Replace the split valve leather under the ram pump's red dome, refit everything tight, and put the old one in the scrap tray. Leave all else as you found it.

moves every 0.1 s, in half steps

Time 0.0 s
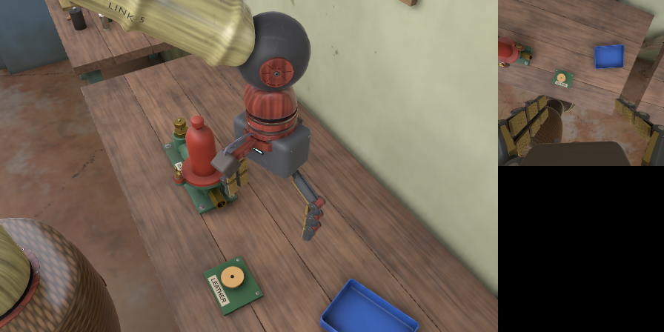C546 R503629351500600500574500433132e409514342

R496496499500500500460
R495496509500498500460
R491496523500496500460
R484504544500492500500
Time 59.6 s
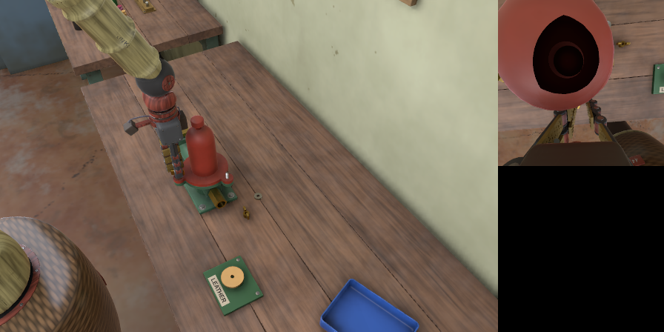C546 R445693437500600500551500414021e412536389

R500498498500380500500
R500498498500380498500
R501494496500392498500
R501480496500444500500
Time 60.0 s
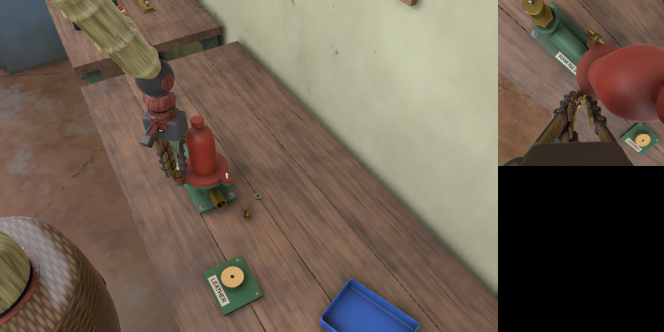C546 R445693437500600500597500478021e411536389

R502466498500506500500
R502472498500564500500
R499486496500600500500
R499498496500618500500
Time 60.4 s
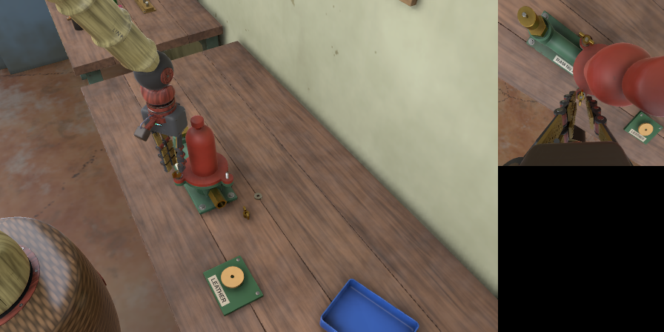C546 R445689437500600500586500449021e410534387

R500498498500620500500
R500498498500620500500
R500496498502620500500
R500496498502620500500
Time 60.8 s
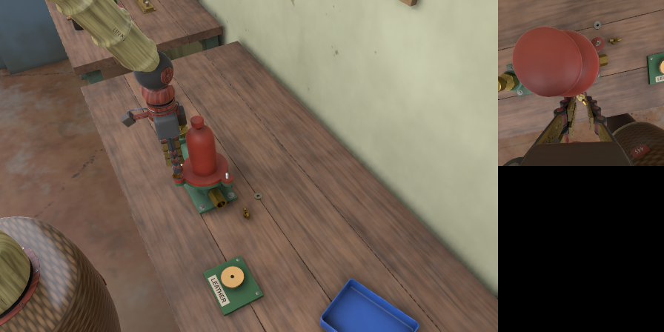C546 R445689437500600500520500402021e410534387

R499496496500620500500
R499498496500618500500
R500498498502618500500
R500496498502620500500
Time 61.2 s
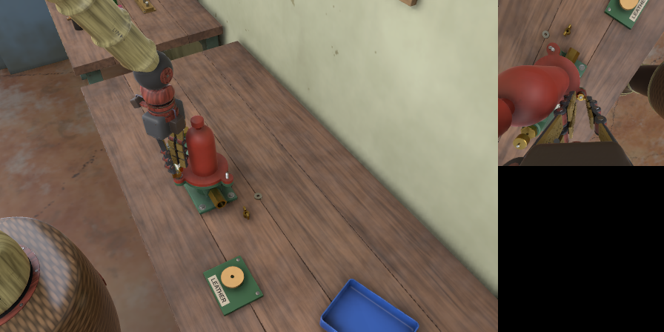C546 R445689437500600500441500419021e410534387

R501496496500620500500
R501496496500620500500
R500498498500620500500
R500496498502620500500
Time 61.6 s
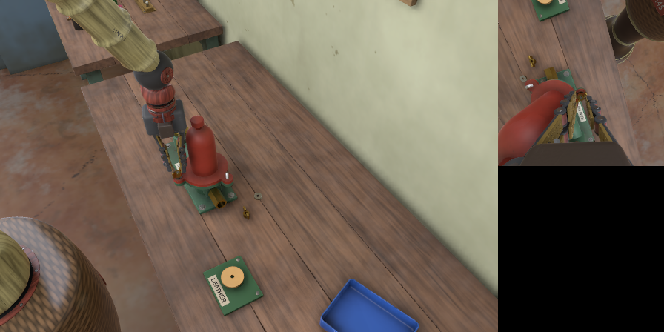C546 R445689437500600500400500491021e410534387

R499500496502608500500
R499514496500556500500
R499526496500494500500
R500522498500436500500
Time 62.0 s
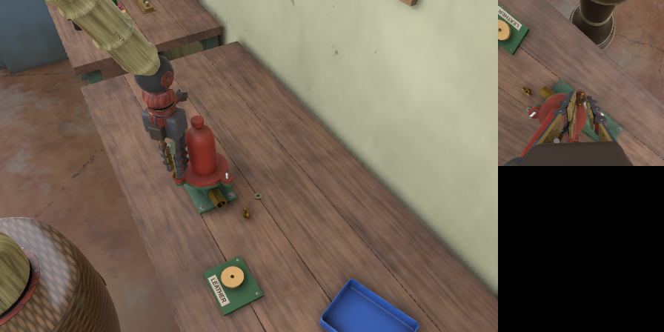C546 R445692437500600500405500532021e411536389

R502506500500400500500
R500496498500382500500
R499496496500380500500
R499496496502380500500
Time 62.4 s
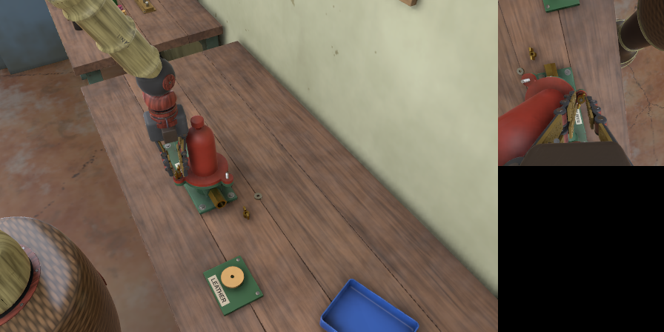C546 R445693437500600500409500458021e411536389

R499496496500380500500
R501496496500380500500
R501496496500380500500
R501496496500382500500
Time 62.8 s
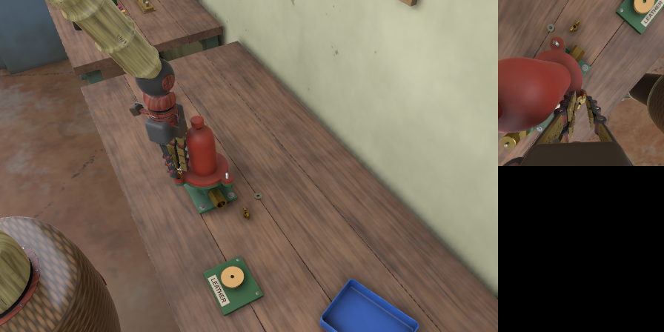C546 R445693437500600500470500405021e411536389

R499496496500382500500
R499496496500380500500
R501498496500380500500
R501498496500380500500
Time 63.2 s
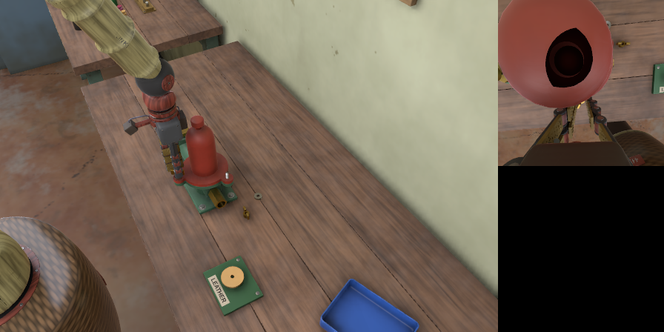C546 R445693437500600500550500414021e411536389

R501498496500380500500
R501496496500380498500
R503496496500388498500
R502496498500426498500
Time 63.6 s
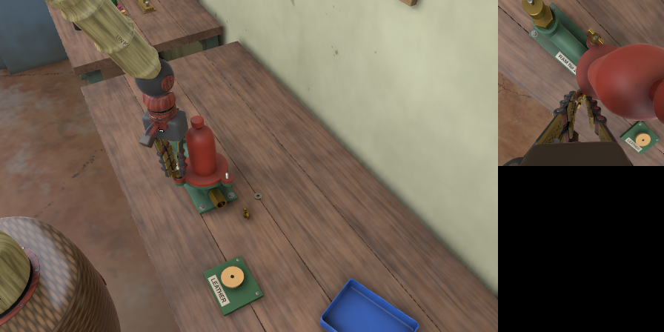C546 R445693437500600500598500478021e411536389

R500496498500470500500
hold
R502496498500500500500
hold
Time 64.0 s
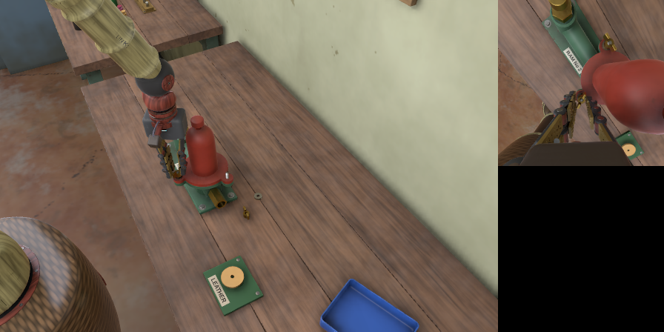C546 R445693437500600500600500492021e411536389

R500498498
hold
R500486498500510500500
R500470498500528500500
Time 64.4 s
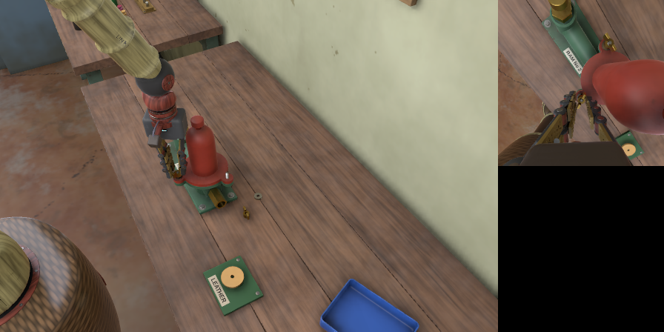C546 R445693437500600500599500489021e411536389

R500468498500558500500
R499480496500590500500
R499494496500610500500
R500498498500618500500
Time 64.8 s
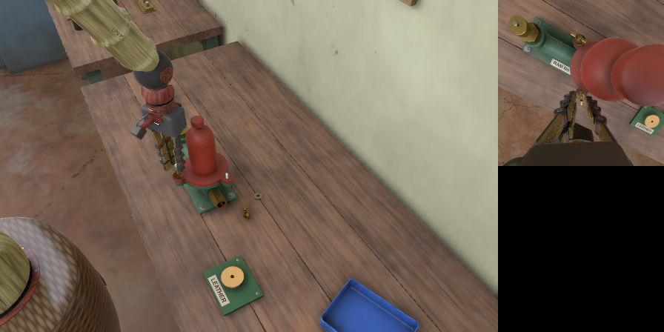C546 R445689437500600500579500439021e410534387

R502498498500620500500
R501498496500620500500
R501498496502620500500
R499496496502620500500
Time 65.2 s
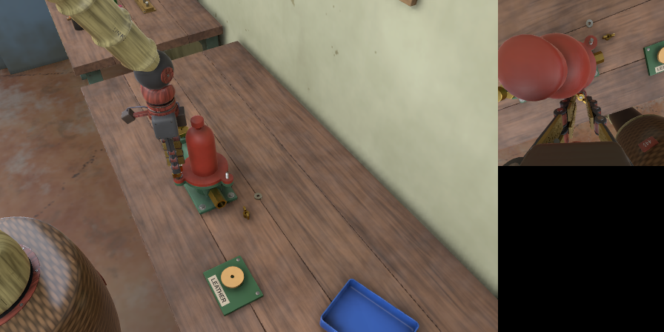C546 R445689437500600500507500400021e410534387

R500496498500620500500
R500496498500620500500
R500498498500620500500
R499498496502618500500
